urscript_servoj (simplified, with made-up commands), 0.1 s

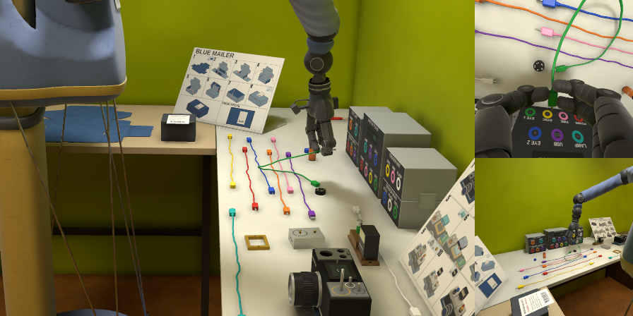R joints 101 48 -121 115 -60 -8 65, 706 -266 112, 14 6 -99, 1 100 7, 6, tips 0 -18 159, 15 7 160, -15 15 161. Torso joints 798. Base. Camera 89 -1874 640, 21 93 -31, 98 -22 3
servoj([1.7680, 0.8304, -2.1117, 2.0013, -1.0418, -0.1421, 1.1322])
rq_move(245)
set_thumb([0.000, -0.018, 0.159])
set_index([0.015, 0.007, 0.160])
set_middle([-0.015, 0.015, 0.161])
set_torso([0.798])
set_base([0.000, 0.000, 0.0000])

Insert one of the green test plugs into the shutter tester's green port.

servoj([1.7278, 0.8539, -2.1201, 1.9082, -1.0210, -0.1130, 1.1040])
rq_move(255)
set_thumb([0.000, -0.006, 0.152])
set_index([0.015, -0.002, 0.155])
set_middle([-0.015, 0.005, 0.155])
set_torso([0.800])
set_base([0.000, 0.000, -0.0001])
